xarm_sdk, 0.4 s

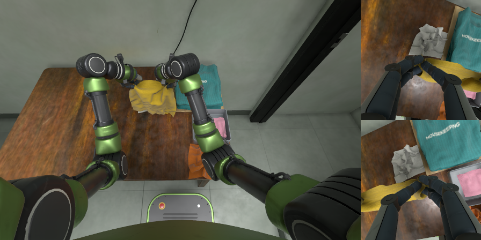R 620 57 289, 42 0 -91, -20 -98 -9, 0, tips 0 -7 145, 12 5 147, -12 3 147. L 619 214 289, 42 0 -91, 19 -98 9, 0, tips 0 9 146, 12 -4 147, -12 -4 147. Base. Head 0 60. Camera 101 1 859, 50 0 -87, 0 -100 0
right.set_servo_cartesian([619.9, 56.9, 289.1, -174.1, -24.0, -13.7])
right.set_gripper_position(0)
right.move_thumb(0.0, -7.1, 145.4)
right.move_index(11.5, 5.0, 146.6)
right.move_middle(-11.5, 3.5, 147.1)
left.set_servo_cartesian([619.5, 213.9, 288.6, 174.3, -24.1, 13.2])
left.set_gripper_position(0)
left.move_thumb(0.0, 8.6, 146.0)
left.move_index(11.5, -3.8, 147.5)
left.move_middle(-11.5, -4.4, 146.8)
base.move(0.0, 0.0, 0.0)
head.move(0.0, 60.1)

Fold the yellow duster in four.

right.set_servo_cartesian([596.9, 55.7, 261.3, -174.8, -23.5, -13.3])
right.move_thumb(0.0, 5.3, 139.5)
right.move_index(11.5, -3.9, 142.7)
right.move_middle(-11.5, -7.4, 141.7)
left.set_servo_cartesian([596.5, 215.9, 261.1, 174.5, -24.0, 12.9])
left.move_thumb(0.0, -4.1, 140.1)
left.move_index(11.5, 5.5, 143.3)
left.move_middle(-11.5, 4.4, 142.9)
base.move(0.0, -0.2, 0.0)
head.move(0.1, 60.1)
